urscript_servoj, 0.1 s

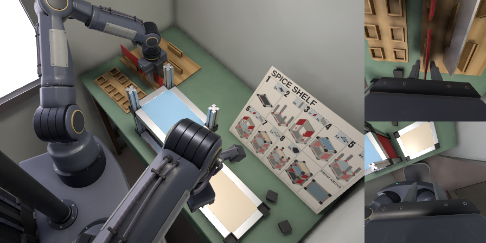R joints -55 -6 -23 103 -19 93 33, 303 -170 1145, 0 0 -100, 0 -100 0, 42. L joints 61 38 46 98 -56 58 119, 423 424 845, -1 0 -100, 94 33 -1, 26. Torso joints 496. Base. Camera 211 -342 1746, 22 49 -85, 92 -40 0
servoj([-0.9559, -0.0977, -0.4004, 1.8047, -0.3284, 1.6161, 0.5726]) # right
rq_move(157) # right
servoj([1.0697, 0.6670, 0.8011, 1.7163, -0.9692, 1.0207, 2.0696]) # left
rq_move(196) # left
set_torso([0.496])
set_base([0.000, 0.000, 0.0000])

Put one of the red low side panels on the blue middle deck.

servoj([1.0680, 0.6682, 0.7993, 1.7169, -0.9712, 1.0168, 2.0724]) # left
rq_move(255) # left
set_base([0.000, 0.000, -0.0001])
